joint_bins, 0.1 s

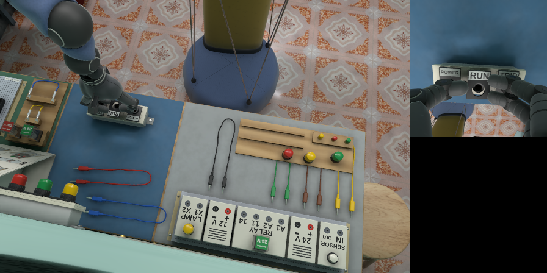R joints 123 55 -128 124 -72 10 -110, 620 -351 67, 0 0 -100, -10 -99 0, 31, tips 0 -28 158, 15 23 159, -15 26 160. Torso joints 573. Base. Camera 1008 -26 949, -34 -5 -94, -9 100 -2

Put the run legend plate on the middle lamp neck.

129 127 128 135 127 114 133 26 128 128 128 128 128 128 128 128 128 128 128 128 128
